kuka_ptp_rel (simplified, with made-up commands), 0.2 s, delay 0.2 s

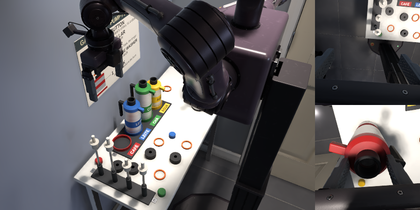R joints 77 98 -105 121 -65 -13 23, 283 -419 258, 0 0 -100, 100 -5 0, 62. L joints 10 141 21 124 -77 58 137, 332 292 635, 0 0 -100, 0 -100 0, 110. Torso joints 943. Base. Camera -79 767 1111, 35 -65 -67, -88 -47 0

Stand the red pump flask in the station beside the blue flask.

R: PTP_REL {A1 -0.02, A2 0.09, A3 0.12, A4 0.07, A5 -0.13, A6 -0.01, A7 0.00}
R: GRIP(2.0)
